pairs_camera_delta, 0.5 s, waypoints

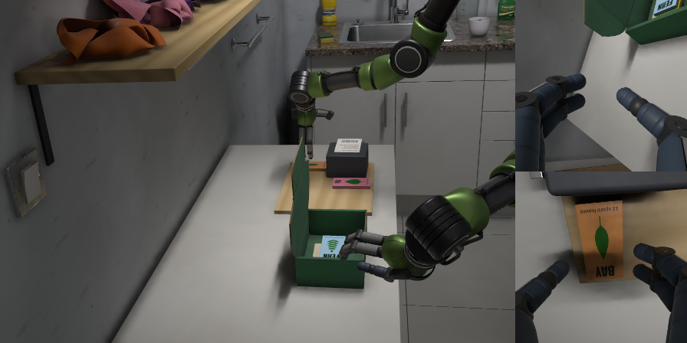R 160 -72 1982, 8 91 40, -18 41 -89, 65, tips 0 -42 146, 12 41 147, -12 41 147. L 181 159 1148, -61 13 78, 65 65 40, 31, tips 0 25 145, 12 -24 147, -12 -24 147. Base. Camera 822, -8 -91 -40

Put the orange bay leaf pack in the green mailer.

R: position x=+3 y=+46 z=+18 rotation rx=+0.0 ry=+0.0 rz=+0.0 grip=-8 thumb thumb_x=+0 thumb_y=+4 thumb_z=+0 index index_x=+0 index_y=-5 index_z=+0 middle middle_x=+0 middle_y=-4 middle_z=+0 | L: position x=+0 y=+0 z=+0 grip=+1 thumb thumb_x=+0 thumb_y=+0 thumb_z=+0 index index_x=+0 index_y=+0 index_z=+0 middle middle_x=+0 middle_y=+0 middle_z=+0 | base forward=+0 left=+0 turn_left=+0.0
